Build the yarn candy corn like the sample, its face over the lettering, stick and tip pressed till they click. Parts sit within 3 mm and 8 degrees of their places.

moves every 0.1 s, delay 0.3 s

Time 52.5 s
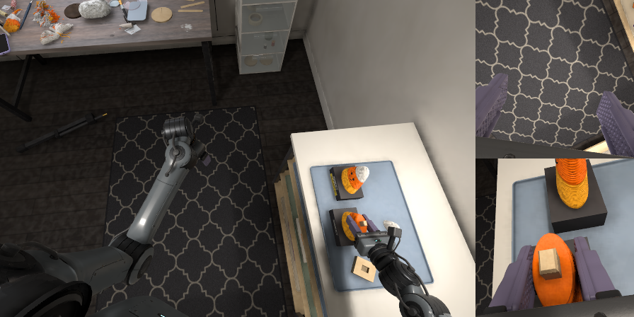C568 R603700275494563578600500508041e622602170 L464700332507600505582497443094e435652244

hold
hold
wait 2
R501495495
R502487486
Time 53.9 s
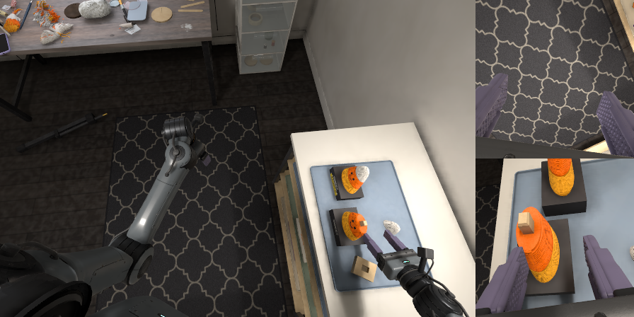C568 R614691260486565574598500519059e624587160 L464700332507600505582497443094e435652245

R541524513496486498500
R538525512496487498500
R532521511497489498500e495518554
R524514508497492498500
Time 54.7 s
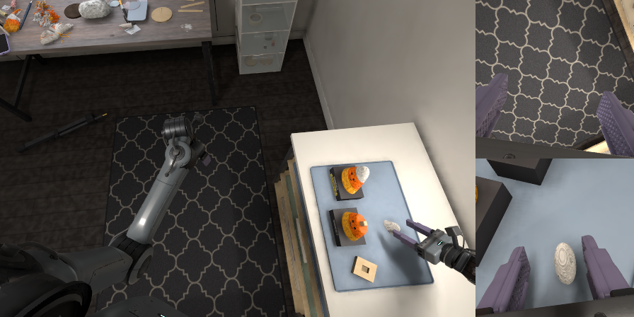C568 R645708268462573558584500554056e622602192 L464699332507600505582497443094e435652244

R500500500
hold
R499505502500501500500
R497515506500502500500
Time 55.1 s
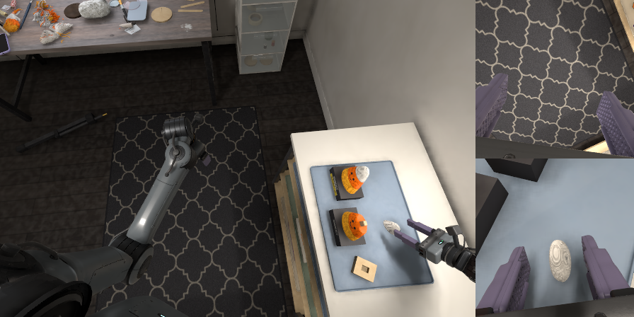C568 R646709268462573557584500555056e621604194 L464699332507600505582497443094e435652245

R494522509500503500500
R494523509500503500500
R496520508
R497518506
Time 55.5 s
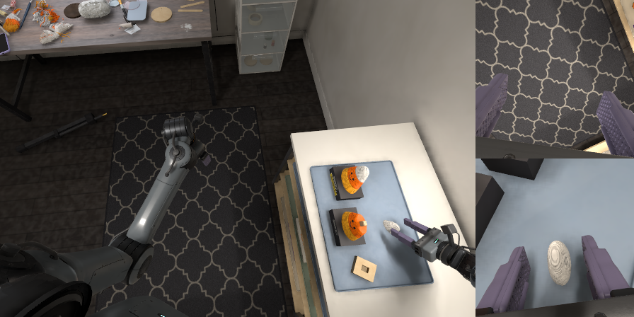C568 R645713270463573558585500553056e620606196 L464699332507600505582497443094e435652245

R497512505
hold
R501501500
R501500500500501499460
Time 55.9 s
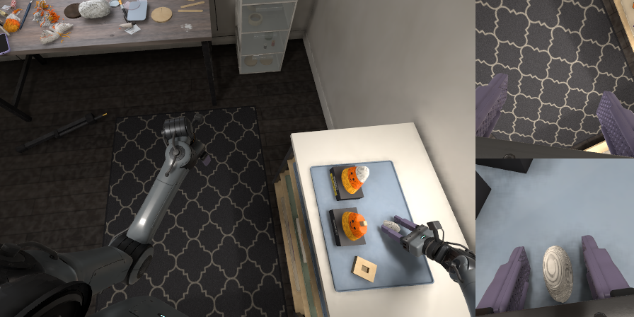C568 R643721273464573559586500552056e612615205 L464699332507600505582497443094e435652245

R500500500500500500460
R500500500500500500460
R500500501
hold
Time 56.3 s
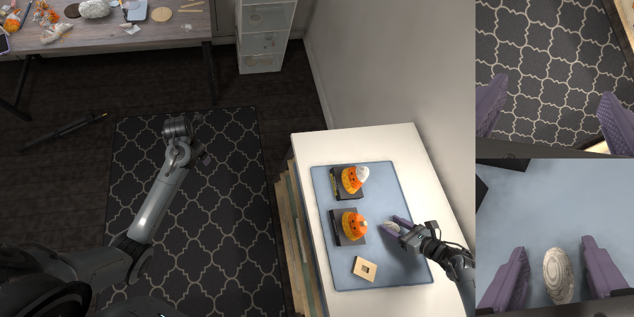C568 R643722273465573559586500551056e611617205 L464699332507600505582497443094e435652245

R500500499500500500460
R500500500500500500471
R500500500
hold
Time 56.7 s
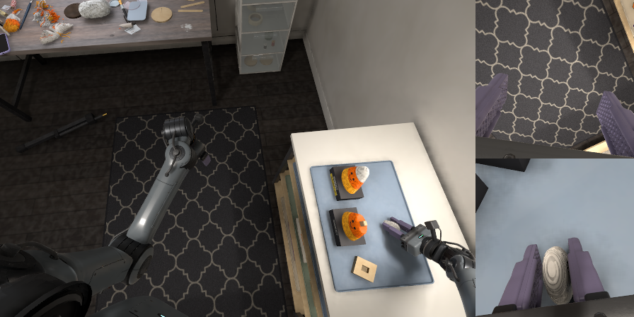C568 R643722273465573559586500551029e611617206 L464699332507600505582497443094e435652245

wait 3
R500489500
R497477499500501500500
R493471495499503500500
R485469494500505501500e520473454
R476469493500507501500
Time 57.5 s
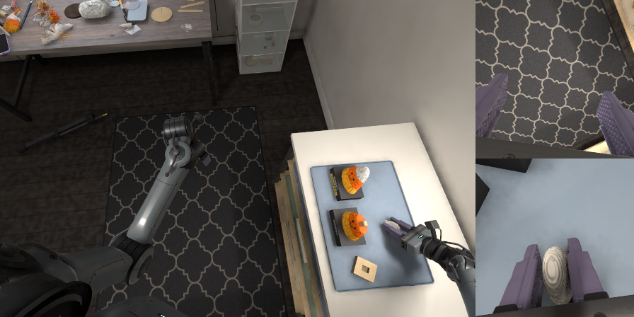C568 R643720273465573559586500551029e613614203 L463699332507600505582497443094e435652245

R470468491500509500500
R466467490501511500500
R465467490501512501500
R464467490501511501500
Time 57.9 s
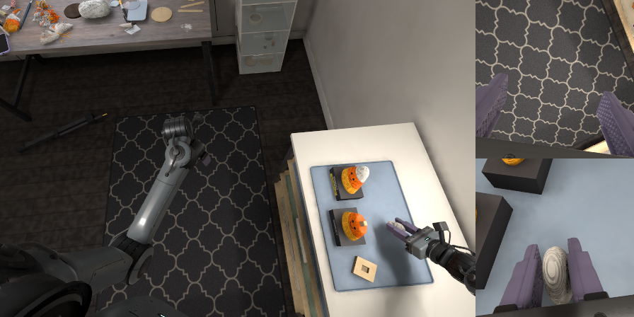C568 R637707271470574561590500544029e623601183 L463699332507600505582497443094e435652245

R464467489501511501500
R466468489500511501500
R468471490500511500500
R473476492500509500500
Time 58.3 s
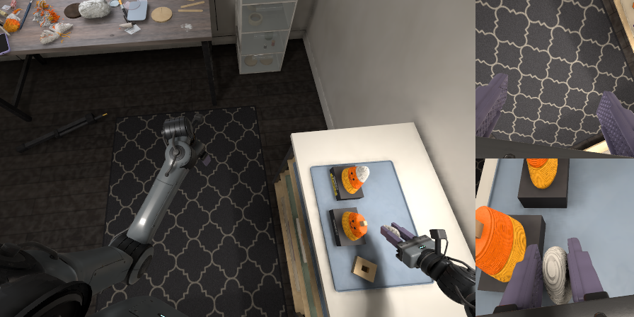C568 R622692266482573565596500527029e625589166 L464699332507600505582497443094e435652245

R480483494500506501500
R489489496
R496496498500501500500
R499500500
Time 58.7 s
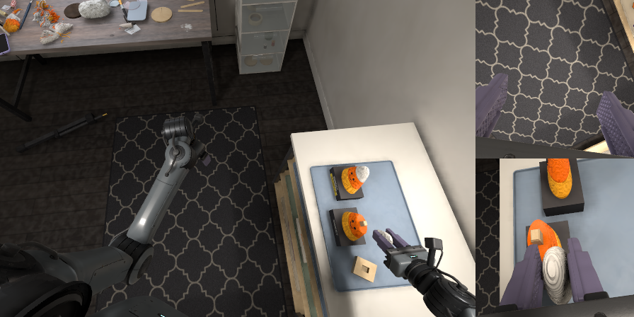C568 R609680261493573568599500511029e625580157 L463699332507600505582497443094e435652245

hold
hold
R497500511
R495500522
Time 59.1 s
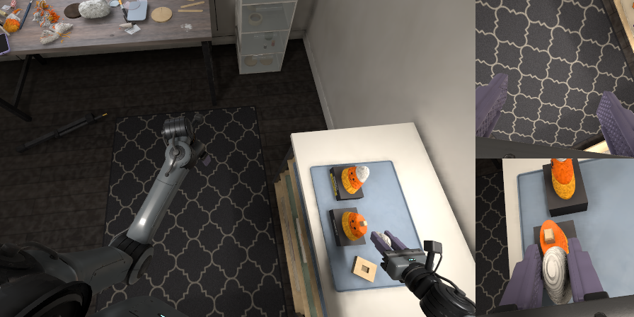C568 R606677260495573568600500508029e625578156 L464699332507600505582497443094e435652245

R494500528501500500500
R494501527
R495505519
R497506511
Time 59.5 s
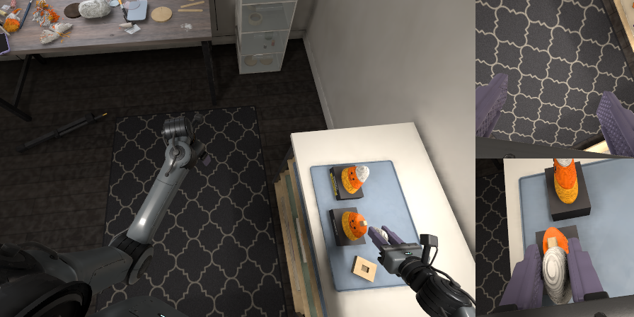C568 R605677265494573568600500508029e625581158 L463699332507600505582497443094e435652245

R499508505
R500509502
R500509500
R500509499
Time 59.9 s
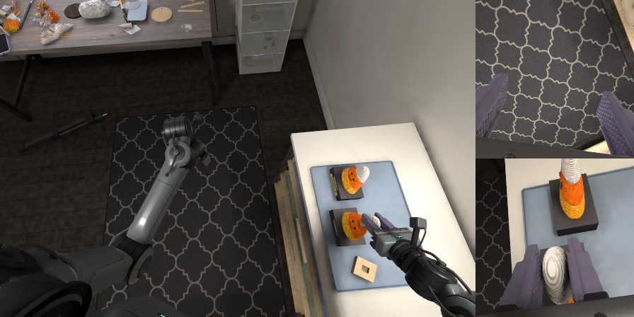C568 R603679274494573568600500508029e625587164 L463699332507600505582497443094e435652245

R500509500
R500509500
hold
hold
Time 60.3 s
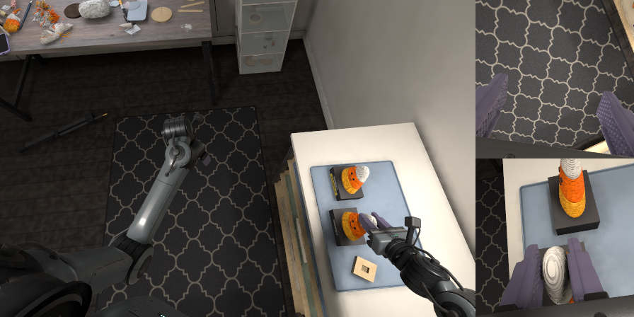C568 R603683274494573568600500508029e625590166 L464699332507600505582497443094e435652245

R500500500
hold
R500501500
R499505500
R499509500
R499510500
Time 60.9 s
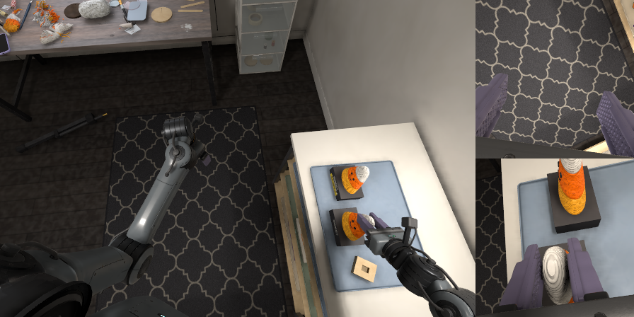C568 R603685274494573568600500508029e625591166 L464699332507600505582497443094e435652245

R499509500
R499508499
R499510498
hold
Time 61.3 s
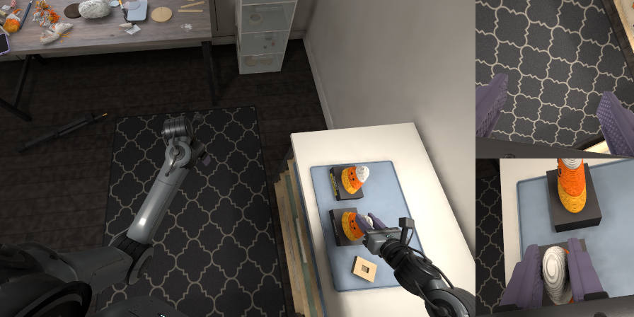C568 R603688274495573569600500508029e624593167 L464699332507600505582497443094e435652245

hold
hold
R499503498
R499500498
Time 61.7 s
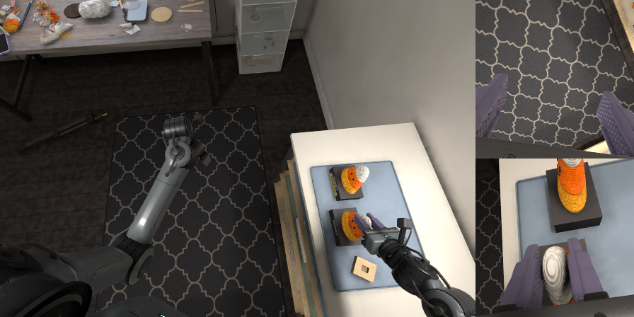C568 R603689274494572569600500508029e624594167 L464699332507600505582497443094e435652244

hold
hold
R500500500499499500517
hold
R500500499500500500500
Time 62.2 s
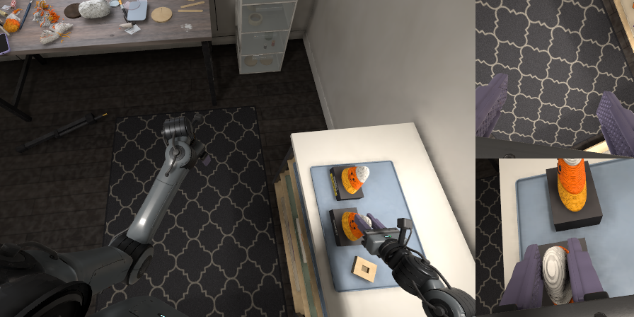C568 R602689274495572569600500508029e624594167 L464699332507600505582497443094e435652245

hold
hold
hold
R500498499500500500525
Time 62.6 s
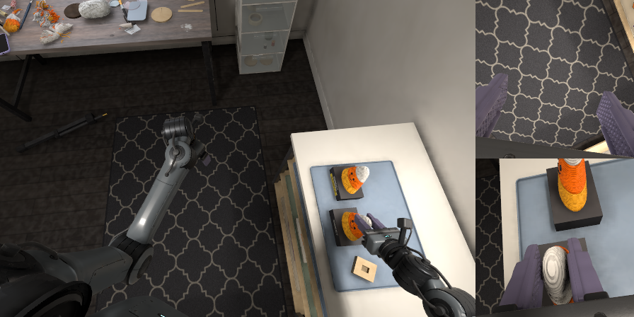C568 R602689274494573569600500508030e624594167 L464699332507600505582497443094e435652245

R501491492
R502484483
R502478475
R502474471
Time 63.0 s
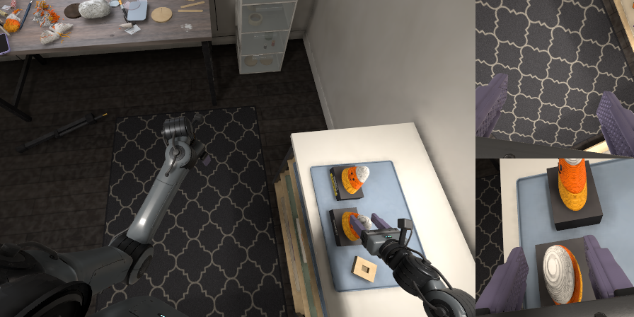C568 R602688273494573568600500508067e624593167 L463699332507600505582497443094e435652245

R502472471
R502474472
R501479477
R501486484
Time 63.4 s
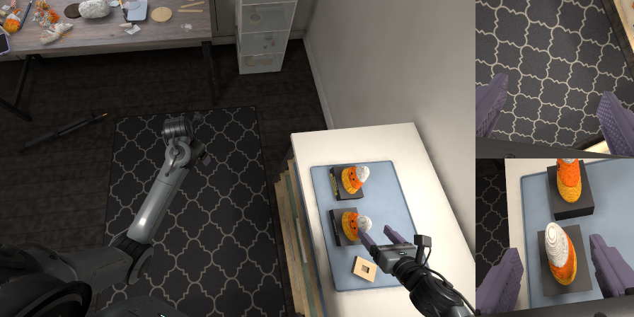C568 R604678262495573568600500508071e625582158 L464699332507600505582497443094e435652245

R500493492
R500498498
hold
hold
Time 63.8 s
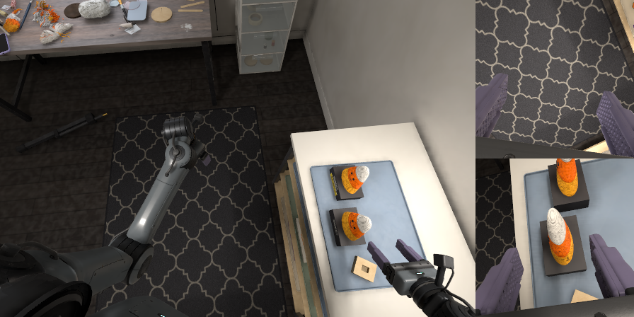C568 R604670253494573568600500508071e623569150 L464699332507600505582497443094e435652245

hold
hold
hold
hold
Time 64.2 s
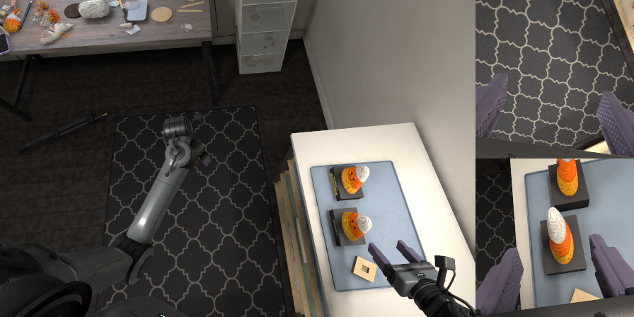C568 R604669253494573568600500508071e623569150 L464699332507600505582497443094e435652245

hold
hold
hold
hold
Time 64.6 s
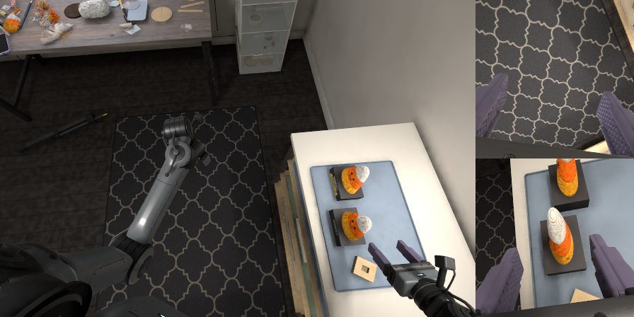C568 R604669253494573568600500508071e623569150 L464699332507600505582497443094e435652245

done
